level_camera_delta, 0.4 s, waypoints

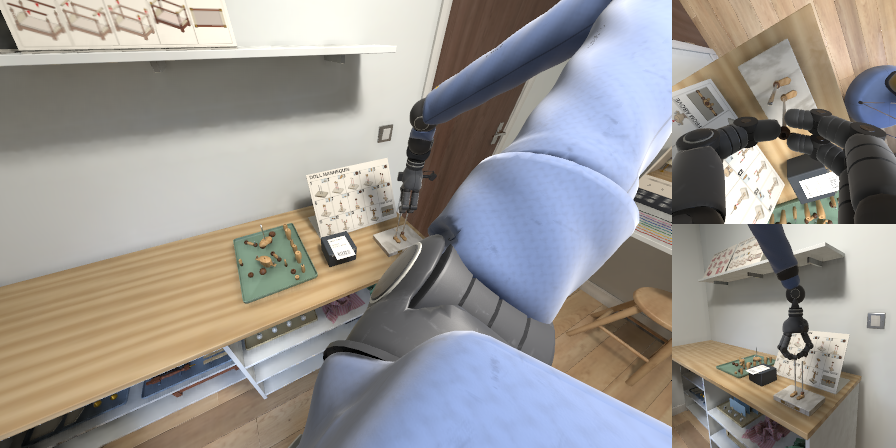R 272 531 728, -1 100 0, -9 0 -100, 5, tips 0 -15 159, 15 10 159, -15 14 160. Base. Head -56 40. Camera 726, 0 65 76, 100 0 0

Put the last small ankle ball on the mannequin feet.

R499507500500500500496t500502499i500501500m500497499 B500500500 E501500
